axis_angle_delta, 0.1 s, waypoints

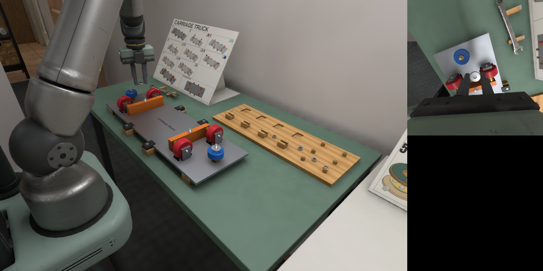R 395 364 87, 0 0 -100, 97 -24 0, 24. Base. Camera 27 -465 423, 53 65 -55, 78 -62 1

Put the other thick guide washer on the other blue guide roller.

position: -1.7 3.5 -0.1; rotation: 0.61 -0.45 0.66 0.5; gripper: 1.6
base: 0.0 -0.1 0.0
